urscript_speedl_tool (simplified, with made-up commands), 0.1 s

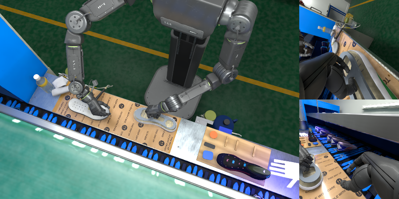R -234 1101 364, 57 82 5, 23 -10 -97, 12, tips 13 22 105, 13 57 105, 6 36 62, -8 33 55, -18 32 50. L -13 1215 362, -15 91 -40, 93 -1 -36, 6, tips 15 -25 90, 15 -50 92, 5 -37 53, -8 -35 47, -18 -35 43. Base. Camera 1252, -2 93 36, 100 2 0

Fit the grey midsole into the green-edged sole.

right: speedl(in_tool([0.000, 0.000, 0.000, 0.00, 0.00, 0.00]), a=5)
right: rq_move(216)
right: set_thumb([0.000, 0.000, 0.000])
right: set_index([0.000, 0.000, 0.000])
right: set_middle([0.000, 0.000, 0.000])
right: set_ring([0.000, 0.000, 0.000])
right: set_little([0.000, 0.000, 0.000])
left: speedl(in_tool([0.020, -0.014, 0.031, 0.00, 0.00, 0.00]), a=5)
left: rq_move(255)
left: set_thumb([0.000, 0.000, 0.000])
left: set_index([0.000, 0.000, 0.000])
left: set_middle([0.000, 0.000, 0.000])
left: set_ring([0.000, 0.000, 0.000])
left: set_little([0.000, 0.000, 0.000])
set_base([0.000, 0.000, 0.00])
